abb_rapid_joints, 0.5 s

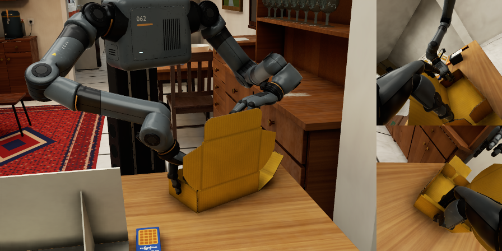R joints 32 55 -58 104 81 -53 -50, 466 -139 43, 1 -8 -100, -1 100 -8, 3, tips 17 37 123, 24 56 124, 6 57 123, -14 43 56. L joints 13 35 -16 111 90 -76 -57, 475 83 186, 0 -39 -92, 0 92 -39, 96, tips 17 12 122, 29 -106 124, 6 -107 125, -13 -40 67. Torso joints 763. Base. Camera 1414 -720 589, -80 52 -30, 55 84 -3
T_ROB_R: MoveAbsJ [31.5,54.7,-58.0,104.1,80.9,-53.0,-49.6], vmax, fine, tool0;
T_ROB_R: g_MoveTo 3.2;
T_ROB_R: Set_thumb [17.2,36.8,122.8];
T_ROB_R: Set_index [24.3,56.4,123.9];
T_ROB_R: Set_middle [5.6,56.6,123.2];
T_ROB_R: Set_ring [-13.6,43.1,56.0];
T_ROB_L: MoveAbsJ [12.6,34.7,-15.8,111.1,89.8,-75.8,-57.4], vmax, fine, tool0;
T_ROB_L: g_MoveTo 96.0;
T_ROB_L: Set_thumb [16.9,12.1,122.0];
T_ROB_L: Set_index [29.0,-105.6,123.5];
T_ROB_L: Set_middle [5.6,-106.5,124.9];
T_ROB_L: Set_ring [-13.1,-40.2,67.0];
Set_torso [763.4];
Set_base [0.0,0.0,0.0];

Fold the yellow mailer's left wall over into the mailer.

T_ROB_R: MoveAbsJ [31.5,54.2,-58.4,103.3,80.7,-53.0,-49.8], vmax, fine, tool0;
T_ROB_R: g_MoveTo 0.0;
T_ROB_R: Set_thumb [23.9,71.7,103.8];
T_ROB_R: Set_index [23.3,42.0,117.7];
T_ROB_R: Set_middle [5.6,49.0,120.5];
T_ROB_R: Set_ring [-13.6,43.1,55.9];
T_ROB_L: MoveAbsJ [5.7,39.8,-6.8,104.5,99.0,-81.7,-70.8], vmax, fine, tool0;
T_ROB_L: g_MoveTo 60.2;
T_ROB_L: Set_thumb [17.0,-10.0,123.5];
T_ROB_L: Set_index [27.0,-86.0,125.3];
T_ROB_L: Set_middle [5.6,-84.6,124.3];
T_ROB_L: Set_ring [-13.2,-40.7,66.6];
